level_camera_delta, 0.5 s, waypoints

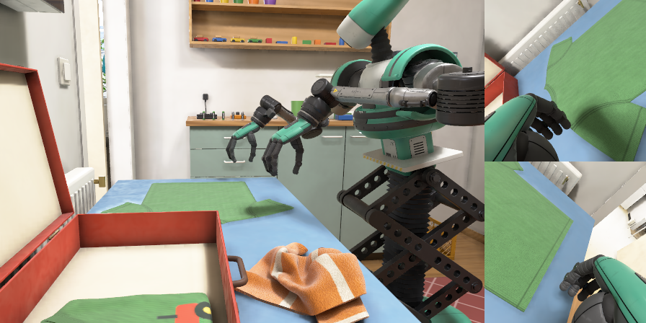R 3 218 1357, 1 100 0, -99 1 -12, 45, tips 15 17 124, 21 77 125, 4 77 125, -12 77 122, -28 79 109. L 112 184 967, 3 100 0, 99 -3 10, 45, tips 15 -17 124, 21 -77 125, 4 -77 125, -12 -78 122, -27 -80 109. Base. Camera 304, 0 17 99, 100 -1 0

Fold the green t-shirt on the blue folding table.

R490506457500500500499t500500500i500500500m500500500r500500500l500500500 L491537539500496503501t500500500i500500500m500500500r500501500l500500500 B500500500
